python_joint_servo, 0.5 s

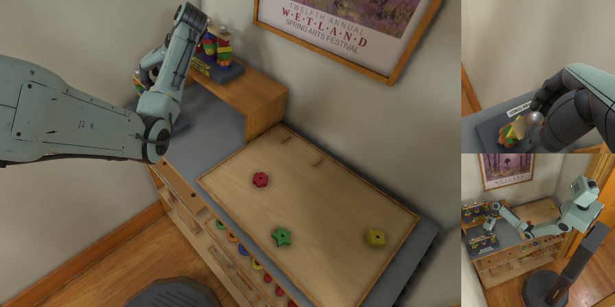R joints -8 30 85 41 -108 -73, 605 203 177, 0 2 -100, -12 99 2, 27, tips 19 33 149, 30 79 150, 8 79 149, -13 49 79. Torso joints 833. Base. Camera 55 -283 678, 59 25 -76, 39 -92 0
arm.servo_j([-0.139, 0.527, 1.478, 0.712, -1.892, -1.283])
arm.gripper.move(0.027)
arm.move_thumb(0.019, 0.033, 0.149)
arm.move_index(0.030, 0.079, 0.150)
arm.move_middle(0.008, 0.079, 0.149)
arm.move_ring(-0.013, 0.049, 0.079)
torso.move(0.833)
base.move(0.000, 0.000, 0.000)

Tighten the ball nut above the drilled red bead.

arm.servo_j([-0.139, 0.539, 1.459, 0.719, -1.906, -1.300])
arm.move_thumb(0.020, 0.033, 0.149)
arm.move_index(0.030, 0.078, 0.150)
arm.move_middle(0.008, 0.080, 0.149)
